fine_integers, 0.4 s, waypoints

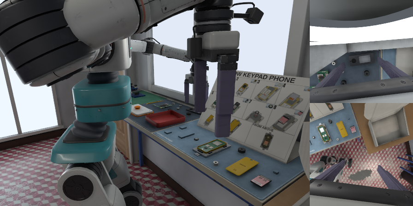R 312 -400 1033, 0 0 -100, 0 -100 0, 128. L 490 353 834, -1 0 -100, 53 -85 0, 128. Base. Camera 171 -805 1187, 7 96 -28, 100 -8 -3
31249,-40033,103328,31413,5,6,12800,48985,35301,83419,-30189,-8614,88,12752,0,0,0

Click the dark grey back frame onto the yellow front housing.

31235,-40042,103332,31414,7,4,12800,49109,35133,79784,-30152,-8745,67,12800,-8,-4,0
